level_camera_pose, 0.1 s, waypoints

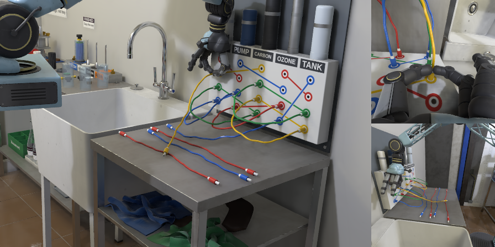R 126 382 1881, -2 98 18, -68 -14 72, 0, tips 0 -13 160, 30 100 174, 0 9 161, -30 100 174. Base. Camera 1436, 1 30 95, 100 -5 0
R531596720498598518432486572000t500500500i500500500m500500500r500500500 B500500500

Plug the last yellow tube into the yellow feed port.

R531595720498598518433486573017t500492497i500524484m500511499r500523485
